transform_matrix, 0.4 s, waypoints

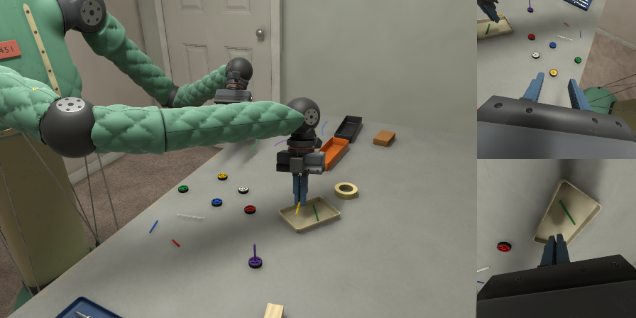R 896 222 830, 15 -27 -95, 96 26 8, 4. L 575 348 912, 30 -74 -61, -93 -37 0, 48. Camera 1267 -482 1376, -55 69 -47, 80 60 -6
right matrix: -0.223 0.963 0.152 0.896 0.929 0.257 -0.266 0.222 -0.295 0.082 -0.952 0.830; gripper: 0.004
left matrix: 0.229 -0.927 0.297 0.575 -0.561 -0.375 -0.738 0.348 0.796 0.003 -0.606 0.912; gripper: 0.048

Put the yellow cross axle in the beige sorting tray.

right matrix: -0.223 0.963 0.152 0.896 0.929 0.257 -0.265 0.223 -0.295 0.082 -0.952 0.823; gripper: 0.000
left matrix: 0.227 -0.925 0.304 0.575 -0.554 -0.380 -0.741 0.349 0.801 0.000 -0.599 0.913
